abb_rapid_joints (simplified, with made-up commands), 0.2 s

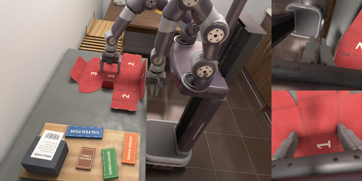R joints -19 50 14 83 0 34 -70, 493 -42 895, 0 0 -100, -100 1 0, 93. L joints -6 8 30 138 2 11 -87, 232 168 957, -11 1 -99, 99 -2 -11, 13. Torso joints 760. Base. Camera 376 850 1636, -5 -71 -71, -99 -5 11
T_ROB_R: MoveAbsJ [-18.8,50.1,13.7,82.6,-0.4,33.7,-70.5], v10, fine, tool0;
T_ROB_R: g_MoveTo 93.0;
T_ROB_L: MoveAbsJ [-6.2,7.5,29.8,138.4,2.0,10.9,-87.1], v10, fine, tool0;
T_ROB_L: g_MoveTo 13.3;
Set_torso [760.1];
Set_base [0.0,0.0,0.0];

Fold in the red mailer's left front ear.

T_ROB_R: MoveAbsJ [-19.0,51.0,14.4,82.8,-0.5,32.3,-70.2], v40, fine, tool0;
T_ROB_R: g_MoveTo 94.0;
T_ROB_L: MoveAbsJ [-5.6,14.7,34.5,133.3,3.9,4.0,-90.2], v200, fine, tool0;
Set_torso [759.2];
Set_base [-0.1,0.0,0.0];
